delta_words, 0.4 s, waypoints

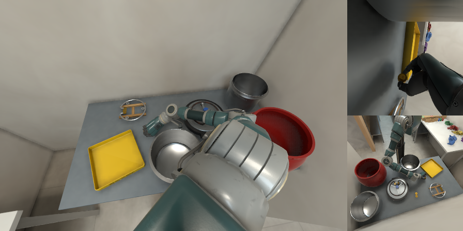R -166 696 360, -69 66 31, -41 -1 -91, 12, tips 17 28 124, 15 66 125, 6 45 63, -10 43 57, -22 42 51. Base. Head -48 56. Camera 734, 0 83 56, 100 0 0

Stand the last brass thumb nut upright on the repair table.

R down 7 near 1 tipaway 0 close 12t501507498i501493498m500500499r500500500l501499500 B500500500 E500500
